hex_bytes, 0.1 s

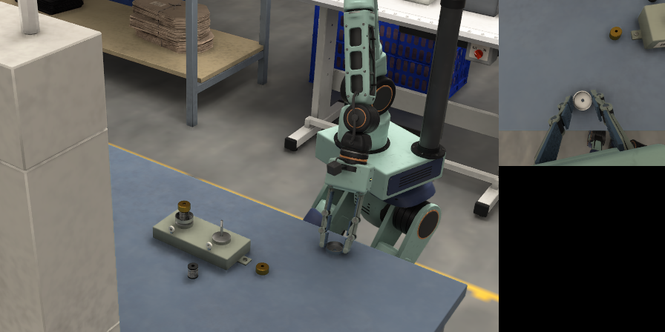R 231 1042 1470, -16 90 -40, -92 0 38, 41. Base. Camera 1068, 2 50 86, 100 -3 0

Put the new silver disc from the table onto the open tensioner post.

8108007DD800800800C2B800800800
